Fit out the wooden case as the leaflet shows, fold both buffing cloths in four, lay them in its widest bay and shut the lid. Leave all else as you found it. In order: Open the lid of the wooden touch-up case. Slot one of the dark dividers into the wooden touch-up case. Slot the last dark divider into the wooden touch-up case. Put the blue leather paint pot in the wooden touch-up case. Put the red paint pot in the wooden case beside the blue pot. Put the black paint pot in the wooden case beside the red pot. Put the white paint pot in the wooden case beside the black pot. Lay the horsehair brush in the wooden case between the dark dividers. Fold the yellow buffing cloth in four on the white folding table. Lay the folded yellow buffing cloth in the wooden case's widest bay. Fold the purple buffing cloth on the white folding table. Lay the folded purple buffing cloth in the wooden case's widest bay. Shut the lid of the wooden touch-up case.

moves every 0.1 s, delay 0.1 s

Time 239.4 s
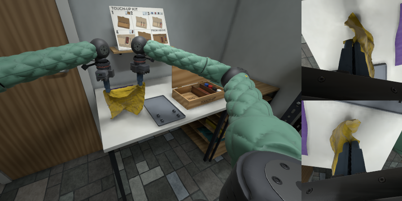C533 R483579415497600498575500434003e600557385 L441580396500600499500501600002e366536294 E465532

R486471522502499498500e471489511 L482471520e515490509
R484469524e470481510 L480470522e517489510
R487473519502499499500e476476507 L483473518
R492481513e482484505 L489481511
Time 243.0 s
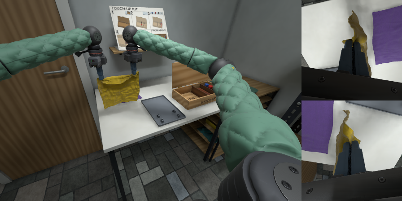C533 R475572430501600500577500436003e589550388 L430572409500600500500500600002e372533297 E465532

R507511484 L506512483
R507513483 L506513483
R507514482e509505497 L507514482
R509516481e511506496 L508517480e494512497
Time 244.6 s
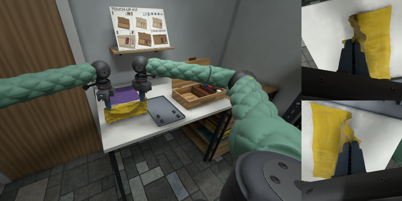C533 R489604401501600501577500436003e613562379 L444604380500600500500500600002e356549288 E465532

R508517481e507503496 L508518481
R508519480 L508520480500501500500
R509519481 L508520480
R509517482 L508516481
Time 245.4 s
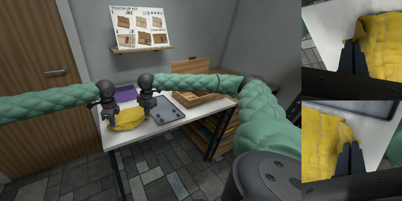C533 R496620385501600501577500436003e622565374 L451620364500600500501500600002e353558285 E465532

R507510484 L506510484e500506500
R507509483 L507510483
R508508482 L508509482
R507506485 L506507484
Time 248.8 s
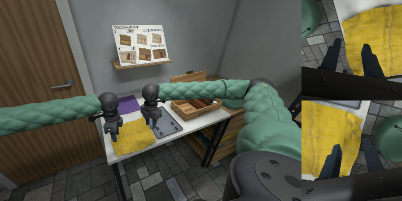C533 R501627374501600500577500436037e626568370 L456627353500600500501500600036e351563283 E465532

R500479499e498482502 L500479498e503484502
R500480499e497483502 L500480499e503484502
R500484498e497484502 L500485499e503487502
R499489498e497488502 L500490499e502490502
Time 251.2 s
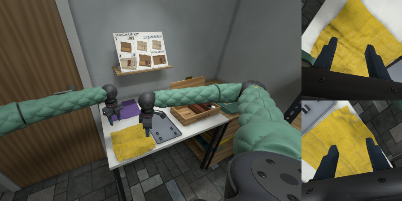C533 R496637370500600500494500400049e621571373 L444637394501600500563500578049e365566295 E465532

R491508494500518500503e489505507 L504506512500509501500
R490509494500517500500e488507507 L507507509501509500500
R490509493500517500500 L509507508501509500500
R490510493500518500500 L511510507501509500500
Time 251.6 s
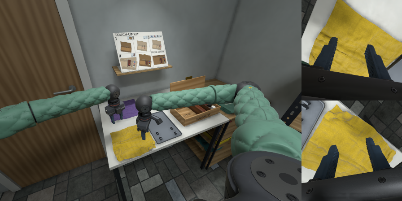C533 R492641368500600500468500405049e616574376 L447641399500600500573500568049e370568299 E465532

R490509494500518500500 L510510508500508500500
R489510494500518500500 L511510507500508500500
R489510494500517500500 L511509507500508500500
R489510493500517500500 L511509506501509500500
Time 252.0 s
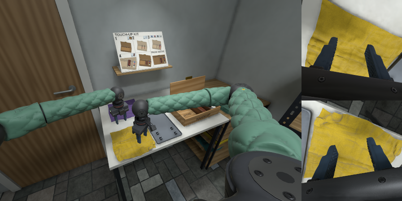C533 R487646366500600500444500417052e611577378 L452646403500600500581500559049e376571302 E465532

R489509493500517500500 L511510506501509500500
R489509494500518500500 L511510506500509500500
R490509495501517500500 L510510506500508500500
R492511495501517500500 L509510506501508500500
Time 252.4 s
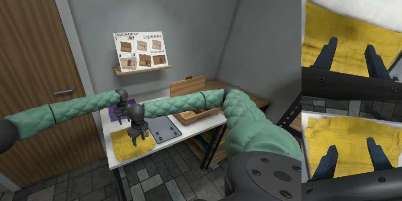C533 R483651364500600500424500435052e606582380 L456651406500600500588500547049e381574305 E465532

R493511495500517500500e491508503 L507511504501508500500
R493512496500513501500e492507502 L506512503500505500500
R494514496500509501500 L505514502500502500500
R497519496500507500500 L503518501
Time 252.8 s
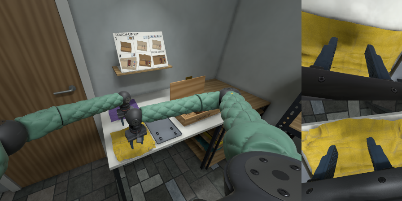C533 R480657362499600500413499451052e603585380 L459657408500600500591500541049e385578307 E465532

R499521498500507500500 L501520499e512514504
R500516499500506500500 L500516499
R500511498500505500500 L500510499
L500504498
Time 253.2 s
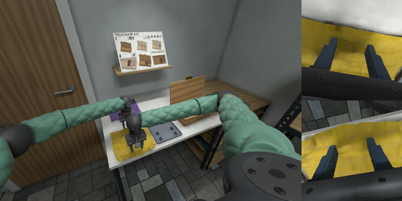C533 R480665362500600500409500459052e602589380 L459665408500600500591500541049e387581307 E465532

hold
R500498499
L500498499
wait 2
R499501498 L500501498
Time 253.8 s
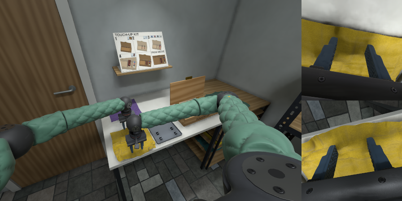C533 R480665362500600500408500460052e602589380 L459665408500600500591500541049e387582307 E465532

R499506498 L501506498
R500509499 L501509498500501499500
R500509499501500500500 L501508498
R500507499 L500507498500500500500
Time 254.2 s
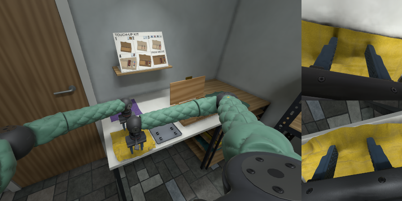C533 R480668362500600500409500460052e602591380 L460669408501600500592500540049e387584307 E465532

R500506499 L500506498
R500504499 L500504499
R499502499 L500502499
R500501499 L500501499
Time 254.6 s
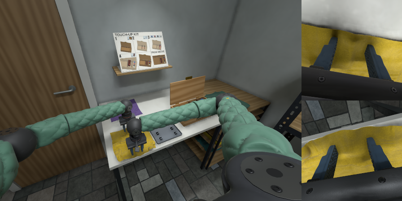C533 R480671362500600500409500460052e602592379 L460671408500600500592500540049e388586307 E465532

R500502499500500500497 L500502498
R500502499500500500492 L500502498500500500494
L499501499
L499501499
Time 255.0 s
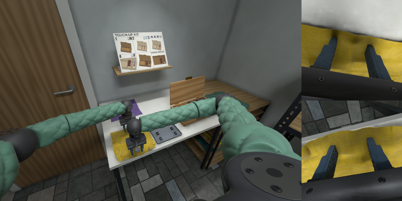C533 R480672363500600500409500460044e601592380 L460672409500600500592500540049e388586308 E465532

R500501498
hold
hold
R500501499500500500495 L499501499500500500495
hold
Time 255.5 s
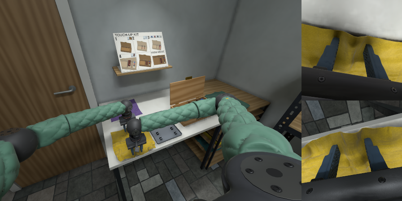C533 R480671363500600500408500460043e601592380 L460672409500600500592500540038e388586308 E465532

hold
hold
R500501498500500500494 L499501498500500500494
hold
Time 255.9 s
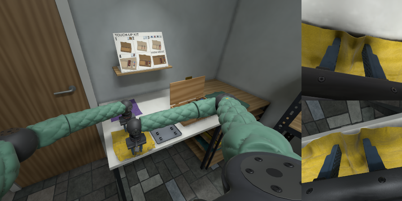C533 R480671363500600500408500460034e601592380 L460672409500600500592500540032e388586308 E465532

hold
hold
R500501498500500500494 L500501498500500500494
hold
hold
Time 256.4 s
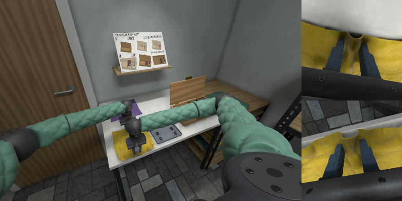C533 R480671362500600500408500460028e601592380 L460672409500600500592500540027e388586308 E465532

hold
R500501498500500500494 L499501499500500500494
hold
hold
hold
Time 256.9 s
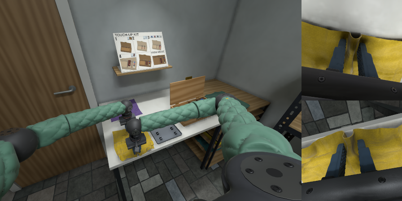C533 R479671362500600500408500460022e601592380 L460672409500600500592500540021e388586308 E465532

R500502499500500500495 L499501498500500500495
hold
hold
R500501498
R500501498500500500494 L499501499500500500494
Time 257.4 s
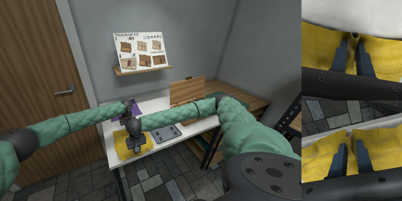C533 R479671363500600500408500460017e601592380 L460672409500600500592500540016e388586308 E465532

hold
R501501499
hold
R500501499500500500497 L499501498500500500497
R500501499500500500497
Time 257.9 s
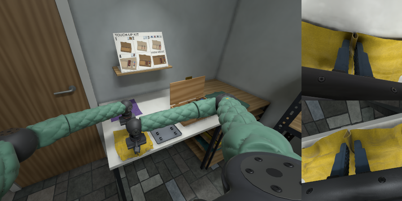C533 R480671363500600500408500460007e602592380 L460672409500600500592500540005e388586308 E465532

hold
hold
L500501498500500500495
hold
hold
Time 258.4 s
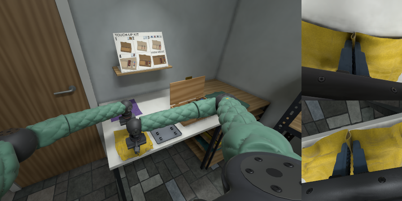C533 R479671363500600500408500460007e602592380 L460672409500600500592500540002e388586308 E465532

hold
hold
hold
hold
hold
hold
hold
hold
hold
hold
hold
hold
R500502498
hold
R500501499
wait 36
R499493497 L498493498
R498484497 L496484497
R496478496501500499495 L495478497500499500500
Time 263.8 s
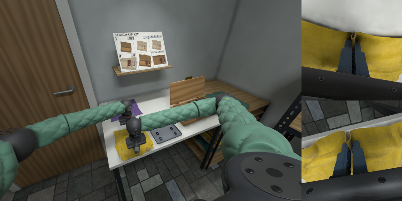C533 R479669362500600500408500460006e601591379 L459669408500600500592500540002e387584307 E465532

R496478496 L496477495
R495478494 L494478494
R495480493 L493479493499500500500
R493482492 L493481492
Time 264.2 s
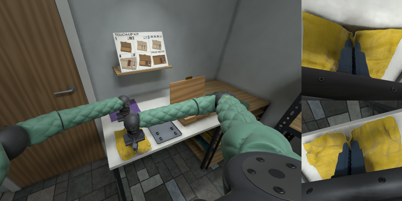C533 R477660360501600501408501460003e600589381 L457660406500600500591500541002e383580305 E465532

R491483492 L492483491e494494497
R491485490 L490485489e492494496
R490486488500499500500 L489484488500499500500e491495495
R489485487 L490484487e491496495
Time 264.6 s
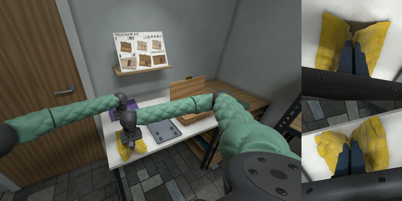C533 R474654357500600501409501460003e596588382 L453654403500600500591500541002e379577303 E465532

R489485487 L489485486e490496494
R489486487 L489486486e490496494
R489485487e485497506 L488485487
R489486486500499500500 L489486487500499500500
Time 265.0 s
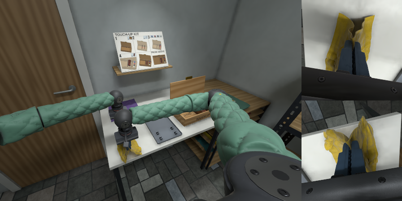C533 R470648352500600501409501459003e591588385 L449648398500600500591500541002e372572300 E465532

R489485486 L488485486
R488484485 L486483484
R486481484 L485481483
R488485486 L488484486
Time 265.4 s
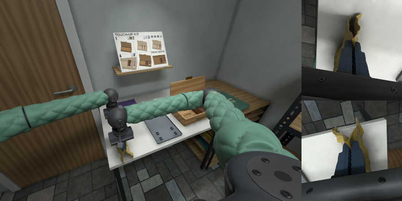C533 R465642346500600501409501458003e583587387 L443642392500600500591500542002e365569295 E465532

R492489490500499500500 L492489490
R497494495 L497494495
hold
L501499498500499500500
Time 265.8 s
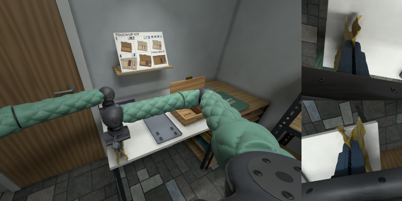C533 R462638343500600501409501458003e578586389 L441638389500600500591500542002e361567292 E465532

L500499498
hold
hold
hold
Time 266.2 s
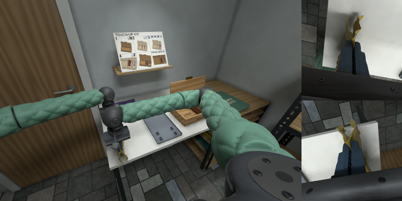C533 R462639343500600501409501458003e578586389 L441638389500600500590500543002e361567291 E465532

hold
hold
hold
hold
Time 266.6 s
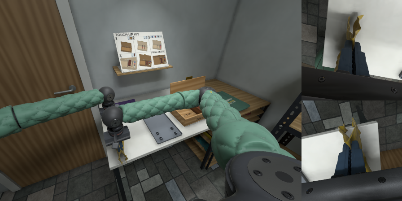C533 R462639343500600501409500458003e578586389 L441639389500600500590500543002e361567291 E465532

hold
hold
hold
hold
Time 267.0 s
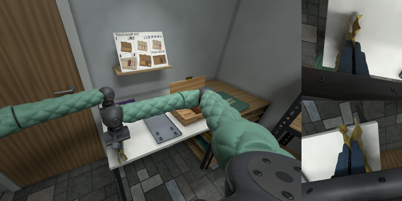C533 R462639343500600501409501458003e578586389 L441639389500600500590500543002e361567291 E465532

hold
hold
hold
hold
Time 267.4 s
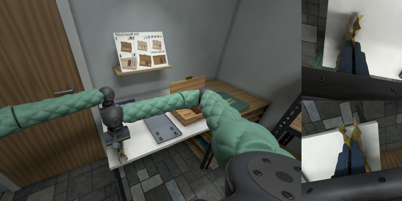C533 R462639343500600501409500458003e578586389 L441639389500600500590500543002e361567291 E465532

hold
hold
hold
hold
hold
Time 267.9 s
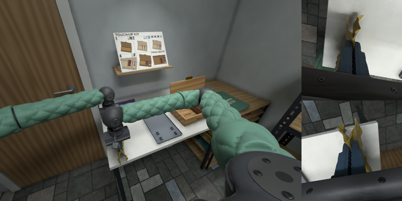C533 R462639343500600501409500458003e578586389 L441639389500600500590500543002e361567291 E465532

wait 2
R505502501499500501500 L505502501499500501500
R509506503499500502500 L510506504499500502500
R513508505499500503500 L513508505499501503500
R512507504498500503500 L512507504499501503500
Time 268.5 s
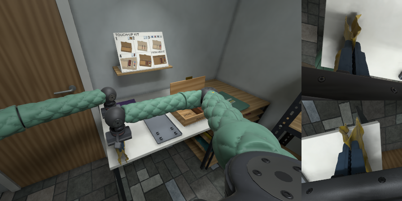C533 R465641345498600500409498458003e585587387 L444641390498600498590502543002e365568295 E465532

R511507504498500503500 L511507504499500503500
R510508504499500503500 L511507504e519505514
R511508504499501503500 L511507505500500502500
R512508504499501503500 L512508505499500503500
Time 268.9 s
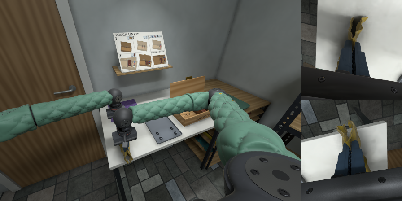C533 R469644347494600497410494458003e591587385 L448644392495600497590506542002e369569298 E465532

R513509505498500503500 L513509505498500504500
R514510505498500504500 L514510505498500505500
R515512505498500505500 L514511505498500506500
R515512506498500506500 L515511505498500506500
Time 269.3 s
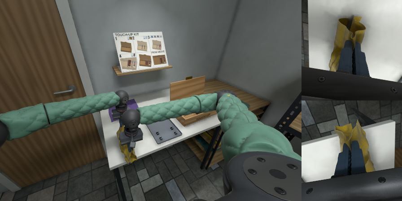C533 R474649349489599495410488458003e602587381 L453649395489599494590512542002e378570304 E465532

R514512506498500506500e527495487 L515511505498500505500
R514512505498500505500 L514512505498500505500
R514512505497500505500 L513512505498500505500
R514512505497500505500 L515512505498500506500
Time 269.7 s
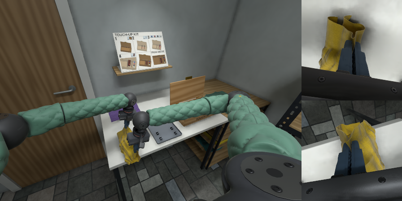C533 R480655352481598491411479459003e614586375 L459654398482598491589521541002e388572309 E465532

R515512506498500506500 L515512506498500506500e537507515
R515511505498500506500 L515511506498500505500
R514510505498500505500 L514509505498500505500
R513510505498500505500 L513510504498501505500
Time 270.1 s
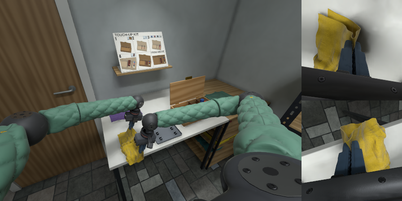C533 R487661356472595487414469460003e626583367 L466661401473595487586530540002e403575316 E465532

R512509504498500505500 L512508504499501505500
R512508504498500504500 L512508504499500504500
R514509505498500504500 L514508505498500504500
R514508506498500504500 L515508505498500504500
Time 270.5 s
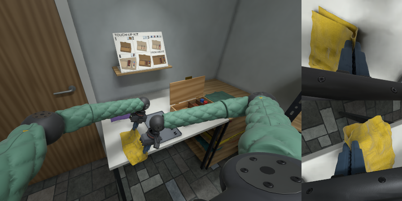C533 R493666358466593484416463461003e633580362 L472666404467593484584537539002e414578319 E465532

R512506504499500504500 L512506504499500504500
R507504502499500503500 L507503502499500503500
R503501500 L503501500
L500499499
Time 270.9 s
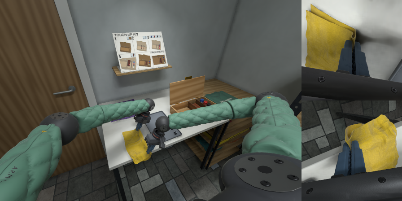C533 R497669360462591482418458462003e636579359 L476668406462591482582542538002e420580320 E465532

hold
hold
hold
R500499499500500500525 L500498498500500500525
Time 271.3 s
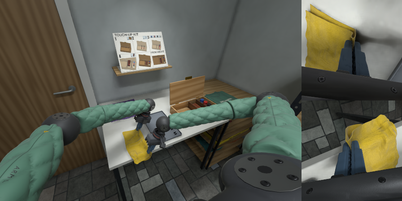C533 R497669360462591482418458462003e637578359 L476669406462591482582542538002e421580320 E465532

hold
hold
L500499499
hold
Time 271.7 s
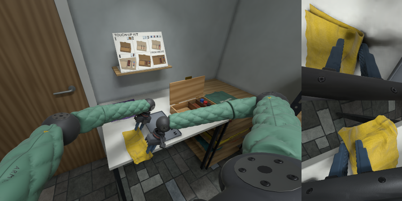C533 R497669360462591482418457462026e637579359 L476669406462591482582542538027e421580320 E465532

hold
R501497499 L500497499
R505491501 L505490501
R509484503 L510483502e520495505
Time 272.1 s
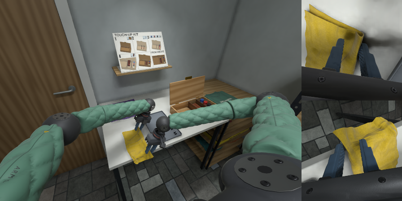C533 R498668360462590482418457462028e638578358 L476668406462591482582542538027e422579320 E465532

R510480503 L511480503
R509481502 L508481503
R504487501 L504487501
hold
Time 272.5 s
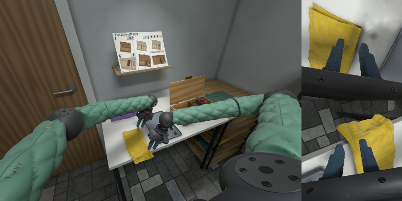C533 R501661362461590482418457462028e641574356 L480661408462591482582542538027e425575322 E465532

hold
hold
hold
hold
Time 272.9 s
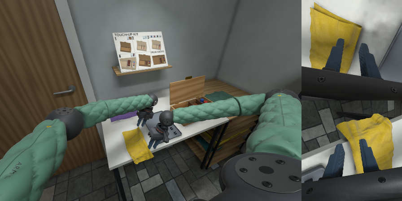C533 R502661362462590482418457462028e642573355 L481661408462591482582542538027e425575322 E465532

hold
L500498498
L500498498
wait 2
R500497498 L500496498
